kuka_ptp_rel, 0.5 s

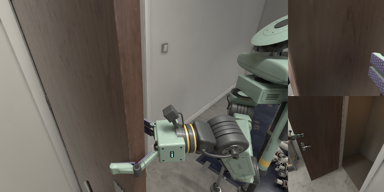R joints -68 76 22 77 111 63 17, 803 468 1210, 100 4 -7, 4 -100 0, 120. Torso joints 588. Camera 721 714 1455, 6 -89 -45, -100 -5 -3

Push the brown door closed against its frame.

PTP_REL {A1 -6.48, A2 -7.88, A3 -2.79, A4 26.51, A5 -6.36, A6 11.70, A7 -12.18}
GRIP(120.0)
